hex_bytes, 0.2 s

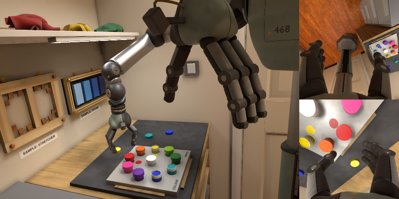R -150 405 788, 0 100 0, -94 0 -35, 66, tips 0 -43 145, 23 41 146, 0 42 147, -23 41 146. L 72 93 301, 0 100 0, -60 0 80, 126, tips 0 76 145, 23 -74 147, 0 -74 147, -23 -74 147. Base. Camera 1357, -3 27 96, 100 9 0

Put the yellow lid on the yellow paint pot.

61886185A80680563E777800800800800800800800800800800800800800800800800800800000800800800800800800800800800800800800800800800
